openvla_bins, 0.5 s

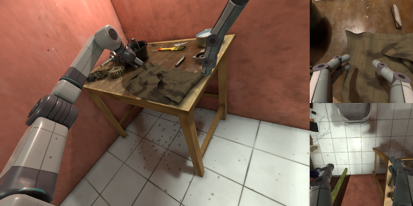R 148 -52 190, 31 73 61, -78 -18 60, 126, tips 0 -75 146, 12 74 147, -12 74 147. L -79 -204 778, 52 32 79, 70 38 -61, 51, tips 0 35 146, 12 -34 146, -12 -34 146. Camera 375, -31 -73 -62

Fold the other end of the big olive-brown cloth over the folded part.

128 128 128 128 128 128 255 128 128 128 128 128 128 128 128 128 104 119 143 128 134 123 103 128 128 128 128 128 128 128 128 128
